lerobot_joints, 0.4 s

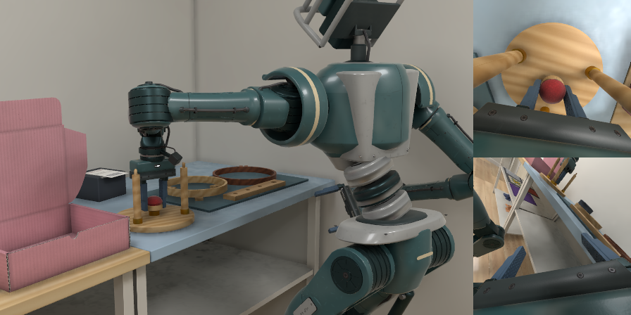R joints -45 24 3 121 -73 52 -152, 239 -127 766, 44 88 -19, 62 -14 77, 110. L joints 108 79 -121 114 -93 76 -146, 379 380 846, 1 0 -100, 3 100 0, 44. Torso joints 339. Base. Camera -899 1139 1240, 76 -62 -18, -63 -78 0
{"right_j1.pos": -44.7, "right_j2.pos": 23.8, "right_j3.pos": 2.8, "right_j4.pos": 121.4, "right_j5.pos": -73.4, "right_j6.pos": 52.0, "right_j7.pos": -151.6, "right_grip.pos": 100, "left_j1.pos": 108.0, "left_j2.pos": 78.6, "left_j3.pos": -121.4, "left_j4.pos": 114.2, "left_j5.pos": -92.9, "left_j6.pos": 75.9, "left_j7.pos": -146.5, "left_grip.pos": 40, "t1.pos": 338.5, "forward.pos": 0.0, "left.pos": 0.0, "turn_left.pos": 0.0}

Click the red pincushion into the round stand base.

{"right_j1.pos": -44.7, "right_j2.pos": 23.8, "right_j3.pos": 2.8, "right_j4.pos": 121.3, "right_j5.pos": -73.3, "right_j6.pos": 52.1, "right_j7.pos": -151.8, "right_grip.pos": 100, "left_j1.pos": 108.4, "left_j2.pos": 78.6, "left_j3.pos": -121.0, "left_j4.pos": 114.2, "left_j5.pos": -92.6, "left_j6.pos": 76.4, "left_j7.pos": -146.5, "left_grip.pos": 31, "t1.pos": 339.3, "forward.pos": -0.3, "left.pos": 0.0, "turn_left.pos": 0.0}
